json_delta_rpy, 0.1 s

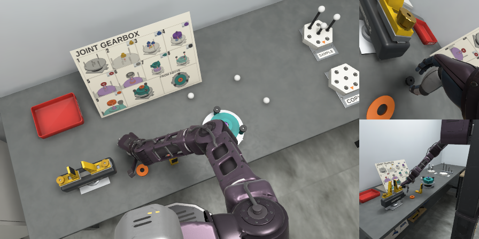R 428 65 45, -1 0 -100, 81 58 -1, 38, tips 12 14 104, 20 65 106, 5 64 106, -8 34 56, -18 33 50. Base. Camera 111 -36 1207, 31 -9 -95, -28 -96 0

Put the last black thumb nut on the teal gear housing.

{"arm": {"position": {"x": 0.0, "y": -0.1, "z": -6.7}, "grip": 0.35, "thumb": {"thumb_x": 0.0, "thumb_y": 2.6, "thumb_z": 0.0}, "index": {"index_x": 0.0, "index_y": -3.1, "index_z": 0.0}, "middle": {"middle_x": 0.0, "middle_y": -3.0, "middle_z": 0.0}}}
